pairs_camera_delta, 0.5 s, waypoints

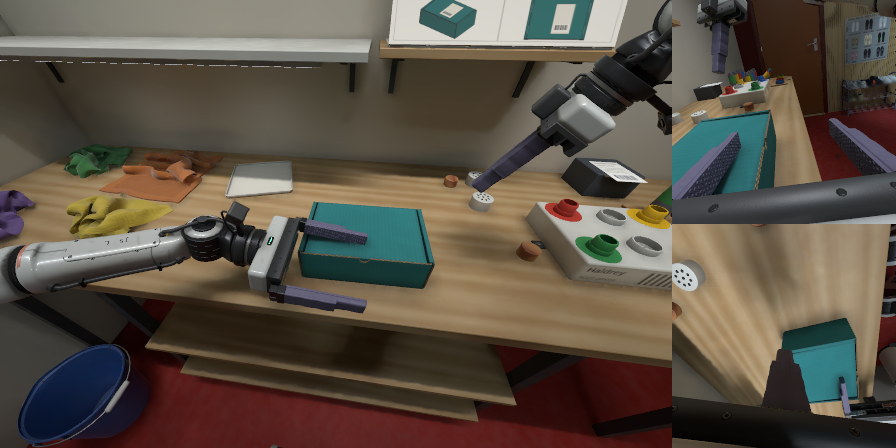R 269 -75 428, -37 50 78, -54 56 -62, 0. L 39 74 397, 98 20 3, -11 67 -73, 128. Base. Head 8 42. Camera 1211, 0 -74 -67

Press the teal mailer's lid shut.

R: position x=-1 y=+0 z=+1 rotation rx=-0.3 ry=+0.1 rz=-0.2 | L: position x=+0 y=-9 z=-9 rotation rx=-0.5 ry=-0.4 rz=+0.4
